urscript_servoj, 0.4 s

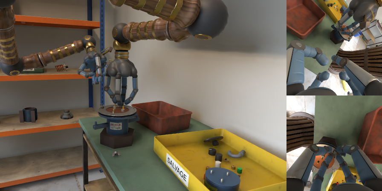R joints 20 78 -99 116 75 -87 140, 494 64 162, 0 0 -100, 73 -68 0, 27, tips 0 -24 179, 23 0 179, 0 23 179, -24 0 179. L joints 87 47 -81 113 101 -99 111, 499 291 219, -11 -76 -65, -10 -64 76, 14, tips 0 0 178, 34 0 132, 0 -34 132, -34 0 132. Torso joints 397. Base. Camera 16 -762 401, 57 79 -22, 82 -58 4
servoj([0.3470, 1.3641, -1.7296, 2.0294, 1.3098, -1.5230, 2.4508]) # right
rq_move(219) # right
set_thumb([0.000, -0.024, 0.179]) # right
set_index([0.023, 0.000, 0.179]) # right
set_middle([0.000, 0.023, 0.179]) # right
set_ring([-0.024, 0.000, 0.179]) # right
servoj([1.5243, 0.8201, -1.4159, 1.9784, 1.7654, -1.7297, 1.9304]) # left
rq_move(236) # left
set_thumb([0.000, 0.000, 0.178]) # left
set_index([0.034, 0.000, 0.132]) # left
set_middle([0.000, -0.034, 0.132]) # left
set_ring([-0.034, 0.000, 0.132]) # left
set_torso([0.397])
set_base([0.000, 0.000, 0.0000])

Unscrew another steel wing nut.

servoj([0.3507, 1.3585, -1.7362, 2.0287, 1.3001, -1.5182, 2.4489]) # right
rq_move(220) # right
set_ring([-0.023, 0.000, 0.179]) # right
rq_move(237) # left
set_thumb([0.000, -0.001, 0.178]) # left
set_ring([-0.034, 0.000, 0.133]) # left
